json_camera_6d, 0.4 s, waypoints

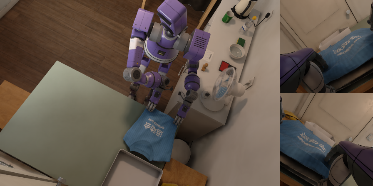R 90 108 1691, -32 68 66, -32 58 -75, 52, tips 14 12 124, 21 81 125, 4 78 125, -12 75 122. L 266 198 1685, -32 68 66, 32 -58 75, 52, tips 15 -13 125, 21 -81 126, 4 -79 125, -13 -79 122. Base. Camera 2426, 16 -39 -91
{"right": {"position": [0.090, 0.108, 1.691], "rotation": [0.892, 0.450, -0.034, -0.320, 0.577, -0.751], "gripper": 0.052, "thumb": [0.014, 0.012, 0.124], "index": [0.021, 0.081, 0.125], "middle": [0.004, 0.078, 0.125], "ring": [-0.012, 0.075, 0.122]}, "left": {"position": [0.266, 0.198, 1.685], "rotation": [-0.889, -0.456, 0.033, 0.323, -0.575, 0.751], "gripper": 0.052, "thumb": [0.015, -0.013, 0.125], "index": [0.021, -0.081, 0.126], "middle": [0.004, -0.079, 0.125], "ring": [-0.013, -0.079, 0.122]}, "base": [0.000, 0.000, 0.000]}

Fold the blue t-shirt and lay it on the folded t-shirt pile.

{"right": {"position": [0.096, 0.097, 1.691], "rotation": [0.892, 0.451, -0.034, -0.331, 0.599, -0.729], "gripper": 0.051, "thumb": [0.015, 0.014, 0.124], "index": [0.021, 0.080, 0.125], "middle": [0.004, 0.078, 0.125], "ring": [-0.012, 0.080, 0.122]}, "left": {"position": [0.271, 0.187, 1.685], "rotation": [-0.890, -0.455, 0.035, 0.333, -0.594, 0.732], "gripper": 0.050, "thumb": [0.015, -0.015, 0.125], "index": [0.021, -0.080, 0.125], "middle": [0.004, -0.079, 0.125], "ring": [-0.013, -0.080, 0.122]}, "base": [0.000, 0.000, -0.001]}
